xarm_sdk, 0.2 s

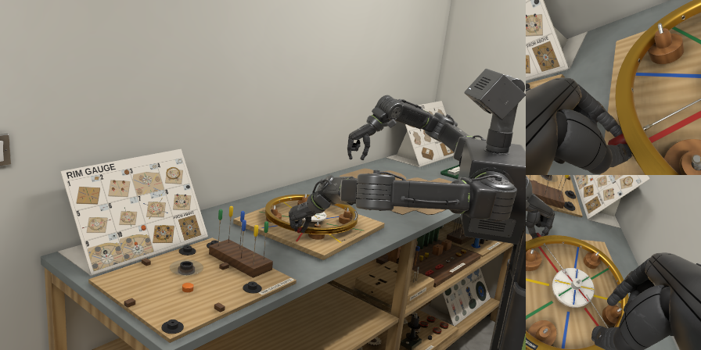R 460 -237 252, -1 11 -99, 95 30 2, 15, tips 12 20 104, 12 59 106, 5 36 62, -8 34 55, -18 33 50. L 597 10 56, 0 -25 -97, -100 0 0, 3, tips 12 -27 104, 13 -49 106, 6 -37 55, -8 -34 49, -18 -32 46. Base. Camera 325 1698 787, 22 -92 -31, -97 -25 7
right.set_servo_cartesian([460.0, -236.8, 252.4, 178.8, -6.3, 107.5])
right.set_gripper_position(160)
right.move_thumb(12.3, 20.0, 104.1)
right.move_index(12.4, 59.2, 105.8)
right.move_middle(4.9, 36.3, 62.1)
right.move_ring(-8.3, 33.6, 55.3)
right.move_little(-18.1, 32.9, 49.8)
left.set_servo_cartesian([596.8, 10.3, 56.5, -179.9, -14.3, -90.1])
left.set_gripper_position(31)
left.move_thumb(12.2, -27.4, 104.3)
left.move_index(13.3, -49.0, 105.7)
left.move_middle(5.7, -36.9, 54.6)
left.move_ring(-8.0, -33.6, 49.1)
left.move_little(-17.8, -32.0, 45.5)
base.move(0.0, 0.0, 0.0)

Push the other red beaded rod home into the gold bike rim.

right.set_servo_cartesian([460.1, -236.6, 252.4, 178.7, -6.3, 107.5])
right.set_gripper_position(158)
right.move_thumb(11.9, 19.0, 104.1)
right.move_index(12.2, 58.5, 105.0)
right.move_middle(4.8, 36.5, 62.3)
right.move_ring(-8.3, 34.3, 55.1)
right.move_little(-17.1, 32.8, 49.4)
left.set_servo_cartesian([596.9, 10.4, 56.5, -179.9, -14.4, -90.1])
left.set_gripper_position(54)
left.move_thumb(12.2, -25.4, 104.3)
left.move_index(13.3, -51.0, 105.7)
left.move_middle(5.6, -36.9, 54.4)
left.move_ring(-8.1, -33.8, 49.5)
left.move_little(-16.3, -32.0, 45.6)
base.move(-0.1, 0.1, 0.0)
